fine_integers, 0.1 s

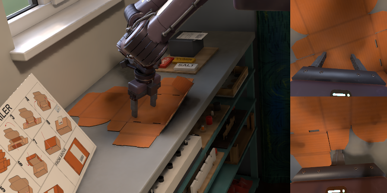R 574 -144 15, 2 -15 -99, 99 13 0, 0. L 489 53 16, 21 -6 -98, -27 -96 0, 80. Base. Camera -321 1284 774, 49 -76 -44, -87 -48 -14
57427,-14357,1542,19954,22702,-1495,0,48927,5280,1642,30638,-4294,3385,7953,0,0,0

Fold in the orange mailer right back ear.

57281,-13196,2692,20008,22860,-1353,4,48425,5359,298,30678,-4408,3195,7922,0,4,0
